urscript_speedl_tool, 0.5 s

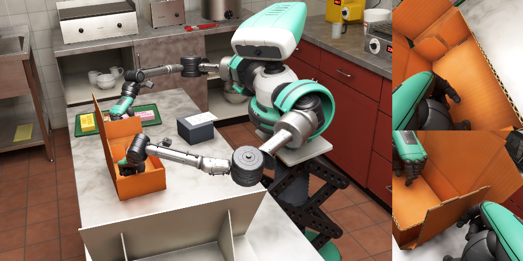R -315 754 1441, 8 98 -20, -63 -10 -77, 33, tips 15 15 124, 15 83 125, 6 44 74, -9 41 66, -21 39 59. L -250 824 1204, -1 100 0, 48 0 -88, 19, tips 15 -23 125, 15 -70 125, 7 -43 74, -10 -40 66, -21 -39 60. Base. Camera 842, -3 47 88, 100 6 0

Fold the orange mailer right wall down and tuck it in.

speedl(in_tool([0.032, 0.021, -0.008, 0.04, -0.16, -0.62]), a=5) # right
rq_move(167) # right
set_thumb([0.000, 0.000, 0.000]) # right
set_index([-0.001, -0.003, 0.000]) # right
set_middle([0.000, 0.000, 0.000]) # right
set_ring([0.000, 0.000, 0.000]) # right
set_little([0.000, 0.000, 0.000]) # right
speedl(in_tool([0.000, 0.000, 0.000, 0.00, 0.00, 0.00]), a=5) # left
rq_move(244) # left
set_thumb([0.000, 0.000, 0.000]) # left
set_index([0.002, 0.001, 0.001]) # left
set_middle([0.000, 0.000, 0.000]) # left
set_ring([0.000, 0.000, 0.000]) # left
set_little([0.000, 0.000, 0.000]) # left
set_base([0.000, 0.000, 0.000])
